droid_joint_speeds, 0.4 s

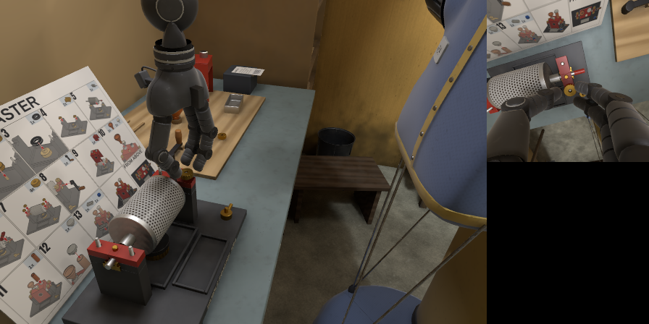R joints 128 -2 -119 108 -50 27 -45, 606 191 958, 0 0 -100, -42 -91 0, 21, tips 0 -23 176, 15 21 178, -15 21 178. Torso joints 604. Camera 420 673 1293, 13 -83 -55, -98 -18 3

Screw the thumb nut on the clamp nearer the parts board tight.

[0.19, -0.11, -0.21, 0.03, 0.33, 0.07, -1.81, 0.86, 0.000, 0.000, 0.000, 0.000, 0.000, 0.000, 0.000, 0.000, 0.000, 0.002]
